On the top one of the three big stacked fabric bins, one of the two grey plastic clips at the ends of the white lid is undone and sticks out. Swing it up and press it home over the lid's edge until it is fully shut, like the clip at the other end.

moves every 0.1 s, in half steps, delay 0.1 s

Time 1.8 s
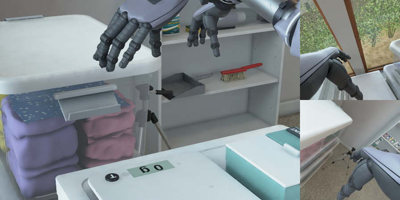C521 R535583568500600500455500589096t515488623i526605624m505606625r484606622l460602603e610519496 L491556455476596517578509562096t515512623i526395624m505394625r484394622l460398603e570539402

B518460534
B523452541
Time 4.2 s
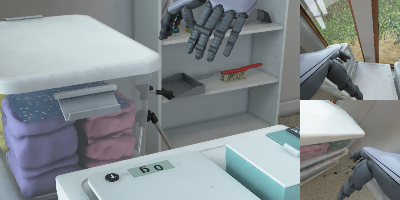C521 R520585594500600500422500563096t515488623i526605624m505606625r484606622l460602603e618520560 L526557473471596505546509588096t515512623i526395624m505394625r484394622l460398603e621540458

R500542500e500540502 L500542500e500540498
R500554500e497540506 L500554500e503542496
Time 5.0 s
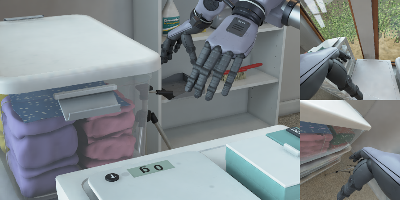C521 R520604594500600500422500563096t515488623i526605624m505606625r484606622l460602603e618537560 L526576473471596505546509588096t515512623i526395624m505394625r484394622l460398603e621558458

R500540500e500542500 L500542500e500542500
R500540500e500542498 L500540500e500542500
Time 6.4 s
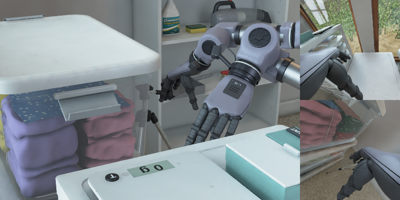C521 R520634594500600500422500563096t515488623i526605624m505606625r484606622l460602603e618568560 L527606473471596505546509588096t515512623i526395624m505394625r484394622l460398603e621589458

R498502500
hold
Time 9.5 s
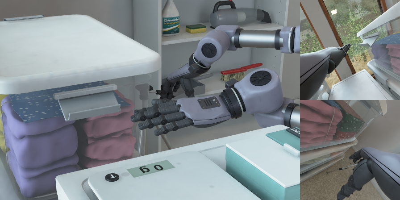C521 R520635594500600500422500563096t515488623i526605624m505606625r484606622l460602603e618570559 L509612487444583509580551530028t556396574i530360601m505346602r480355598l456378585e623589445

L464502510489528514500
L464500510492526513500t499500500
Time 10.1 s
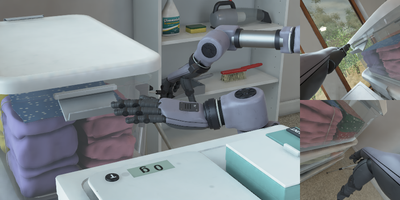C521 R520635593500600500422500563096t515488623i526605624m505606625r484606622l460602603e618570559 L498612490437576515577563502027t554395574i530360601m505346602r480355598l456378585e610588432

hold
hold
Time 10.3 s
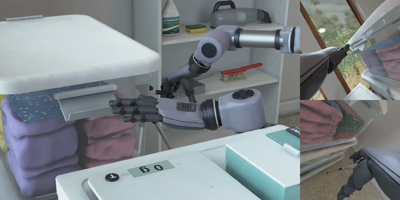C521 R520635594500600500422500563096t515488623i526605624m505606625r484606622l460602603e618570559 L497612491436576516577564501028t554396574i530360601m505346602r480355598l456378585e609588431

L496518501
L487538506
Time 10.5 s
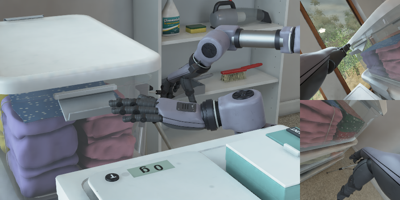C521 R520635594500600500422500563096t515488623i526605624m505606625r484606622l460602603e618570559 L497612491436575516577564501028t556396574i530360601m505346602r480355598l456378585e609588431

L478552511
L469560515
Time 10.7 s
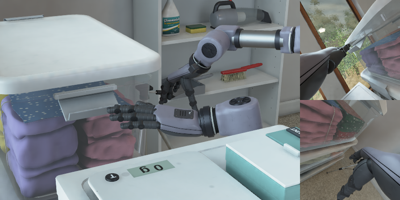C521 R520635594500600500422500563096t515488623i526605624m505606625r484606622l460602603e618570559 L495617491436576516577564501028t556396574i530360601m505346602r480355598l456378585e607588432

L462558524
L458548534
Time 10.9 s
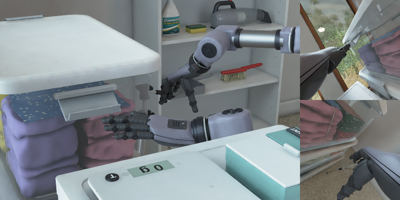C521 R520635594500600500422500563096t515488623i526605624m505606625r484606622l460602603e618570559 L492624493436575516576564501028t556396574i530360601m505346602r480355598l456378585e603589435

L457532541
L461512540
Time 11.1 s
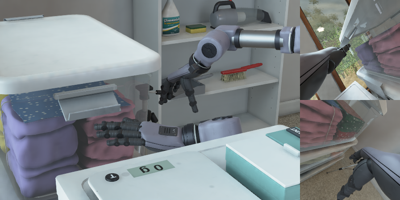C521 R520635594500600500422500563096t515488623i526605624m505606625r484606622l460602603e618570559 L487629497436575516576564501028t556396574i530360601m505346602r480355598l456378585e599590439

L470490534
L480472523500502500500
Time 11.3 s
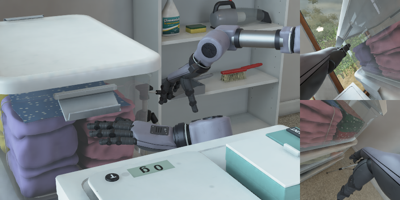C521 R520635594500600500422500563096t515488623i526605624m505606625r484606622l460602603e618570559 L483629502436575516577564501028t556396574i530360601m505346602r480355598l456378585e594591444

L490458511
L498446500
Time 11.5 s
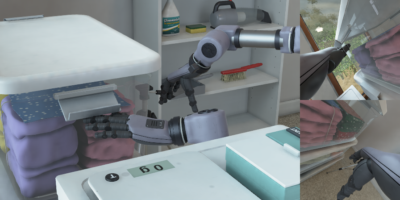C521 R520635594500600500422500563096t515488623i526605624m505606625r484606622l460602603e618570559 L481626503437576516577564500027t556396574i530360601m505349604r480355598l456378585e593591447

L498434498m500497497
L495430503
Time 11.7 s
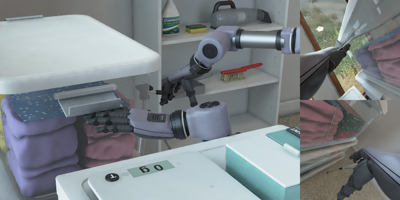C521 R521635593500600500422500563096t515488623i526605624m505606625r484606622l460602603e618570559 L482620502437576517577564501026t556396574i530360601m505349605r480355598l456378585e594591446

R497498504 L500442500m500498497
L502444502
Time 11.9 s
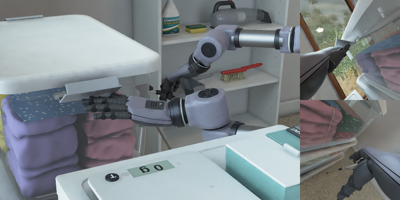C521 R520635594500600500422500563096t515488623i526605624m505606625r484606622l460602603e618570559 L481614503437575517577564501027t554396574i530360601m505347603r480355598l456378585e595591446

L497454508i500497495m500499499
L494464513t502501500
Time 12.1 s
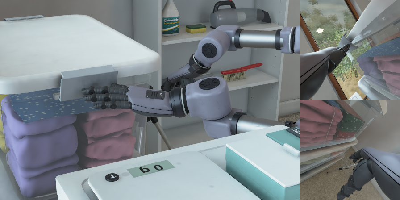C521 R520635593500600500422500563096t515488623i526605624m505606625r484606622l460602603e618570559 L481608503437575517577564500027t555396574i530360601m505347602r480355598l456378585e596591447

L494476511i501496494
L497488508t500501500i500497496m500501501
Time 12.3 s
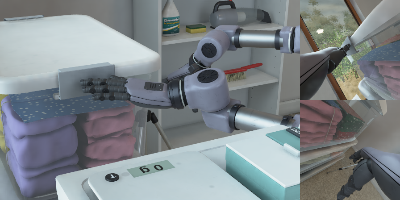C521 R520635594500600500422500563096t515488623i526605624m505606625r484606622l460602603e618570559 L481605504436575517576564500028t555396574i530359600m505346601r480355598l456378585e595591448

L497494506t501501500
Lt501500500i500501500
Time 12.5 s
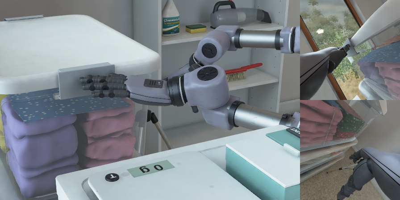C521 R520635593500600500422500563096t515488623i526605624m505606625r484606622l460602603e618570559 L481604505436575517576564500028t554396574i530359600m505347602r480355598l456378585e595591449

Lt502500500i500498497
Lt501500500
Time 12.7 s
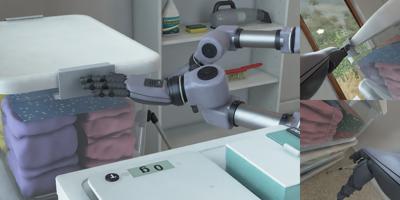C521 R520635593500600500422500563096t515488623i526605624m505606625r484606622l460602603e618570559 L480603505436575517576565501027t553395574i530360601m505347602r480355598l456378585e595591450

L502500502t504501500
L519496497i500496495
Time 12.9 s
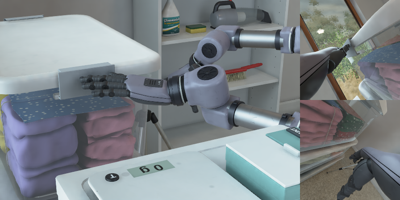C521 R520635593500600500422500563096t515488623i526605624m505606625r484606622l460602603e618570559 L480603505436575517576565501027t553395574i530360601m505347602r480355598l456378585e595591450

L542490491t505502500i501496494
L568486483i500496495
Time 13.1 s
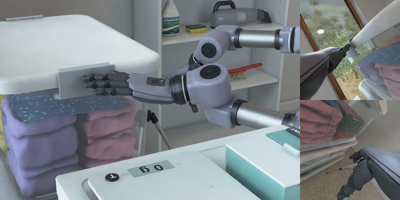C521 R520635594500600500422500563096t515488623i526605624m505606625r484606622l460602603e618570559 L483602505436575517576565501028t556396574i530359600m505347602r480355598l456378585e596592449

L585482478t499500500i500497496
L585482478
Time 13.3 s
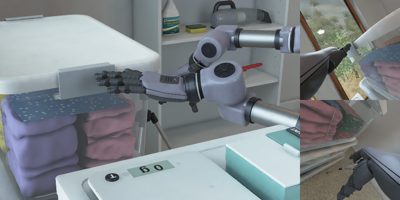C521 R520635594500600500422500563096t515488623i526605624m505606625r484606622l460602603e618570559 L491601502436575517576565500029t558397574i530358599m505347602r480355598l456378585e603592447

L577482478t498499500
L553488485
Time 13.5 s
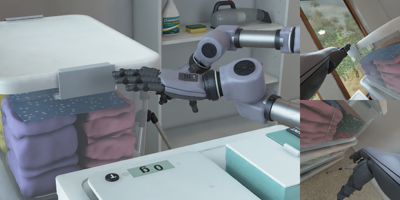C521 R520635594500600500422500563096t515488623i526605624m505606625r484606622l460602603e618570559 L501598500436575516576565500029t556396574i530359600m505347602r480355598l456378585e612591445

L532492491
L514496498
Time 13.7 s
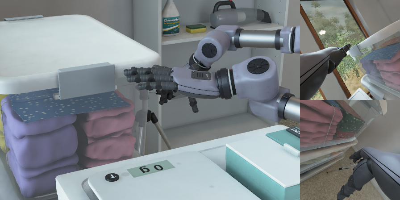C521 R520635594500600500422500563096t515488623i526605624m505606625r484606622l460602603e618570559 L506597498436575516576565500028t556396574i530359600m505347602r480355598l456378585e619590444

Lt501500500
hold
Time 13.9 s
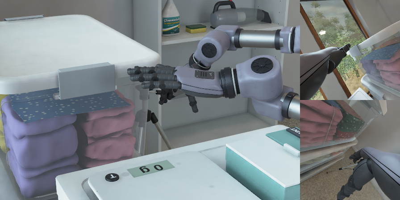C521 R520635594500600500422500563096t515488623i526605624m505606625r484606622l460602603e618570559 L507597498436575516576565500028t556396574i530359600m505347602r480355598l456378585e621589444

hold
Lt499500500
hold
Lt498499500
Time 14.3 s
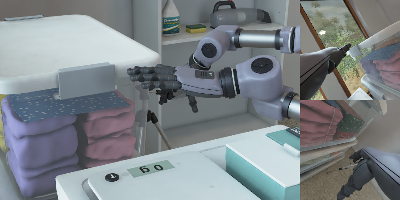C521 R520635594500600500422500563096t515488623i526605624m505606625r484606622l460602603e618570559 L507597498436575516576564500029t557397574i530359600m505347602r480355598l456378585e621589444

Lt499499500
Lt499499500
Lt499500500
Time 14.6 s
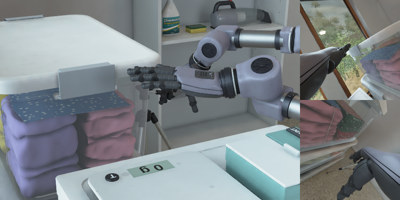C521 R520635594500600500422500563096t515488623i526605624m505606625r484606622l460602603e618570559 L507597498436575516576564500028t556396574i530359600m505347602r480355598l456378585e621589444

hold
Lt497499500
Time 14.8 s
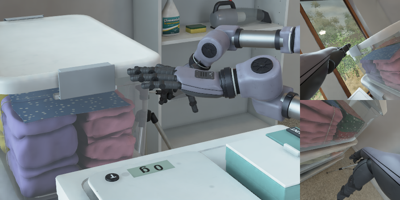C521 R520635594500600500422500563096t515488623i526605624m505606625r484606622l460602603e618570559 L507597498436575516576564500029t556396574i530359600m505347602r480355598l456378585e621589444

Lt499500500
hold
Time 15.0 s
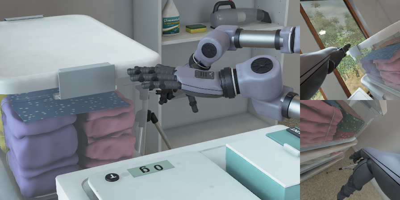C521 R520635594500600500422500563096t515488623i526605624m505606625r484606622l460602603e618570559 L507597498436575516576564500028t555396574i530359600m505347602r480355598l456378585e621589444

hold
Lt501500500
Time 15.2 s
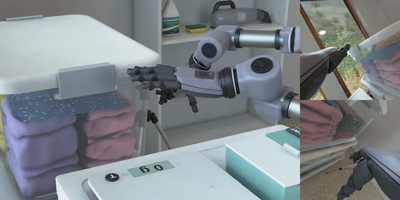C521 R520635594500600500422500563096t515488623i526605624m505606625r484606622l460602603e618570559 L507597498436575516576564500028t555396574i530359600m505347602r480355598l456378585e621589444

done
